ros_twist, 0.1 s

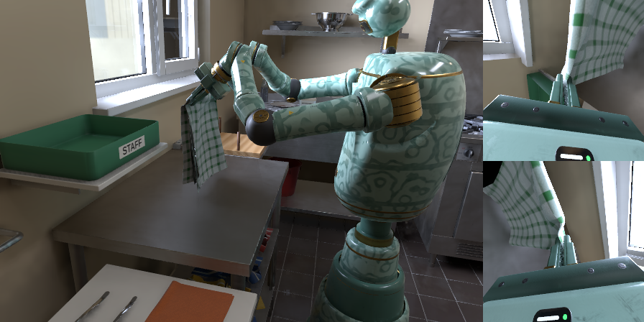R 607 -88 1212, 73 0 -68, 68 -12 72, 4. L 625 75 1213, 73 -1 -68, -67 12 -73, 5. Base. Camera 204 1117 1413, 22 -91 -34, -97 -24 3

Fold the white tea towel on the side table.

right_twist: {linear: {x: 0.116, y: -0.001, z: -0.027}, angular: {x: -0.21, y: -0.14, z: 0.21}}
right_gripper: {position: 0.001}
left_twist: {linear: {x: 0.076, y: -0.003, z: -0.016}, angular: {x: -0.17, y: -0.16, z: 0.22}}
left_gripper: {position: 0.006}
cmd_vel: {linear: {x: 0.000, y: 0.000}, angular: {z: 0.00}}
